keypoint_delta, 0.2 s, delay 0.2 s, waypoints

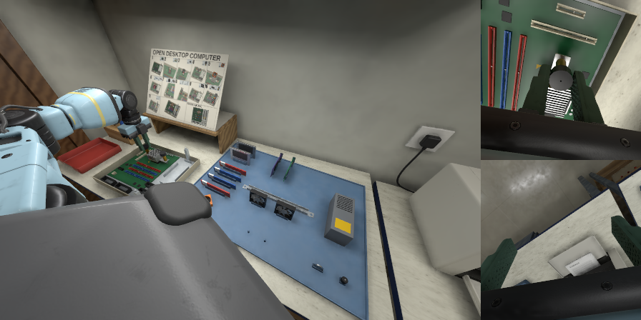R 402 108 -229, 0 100 0, -66 0 75, 110. L -432 431 587, 0 100 0, 38 0 92, 25. Base. Head 49 41. Camera 508, 0 66 75, 100 0 0

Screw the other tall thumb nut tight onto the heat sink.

R500499501500501499500501499 L500501500502500466499500535 B500500500 E499500
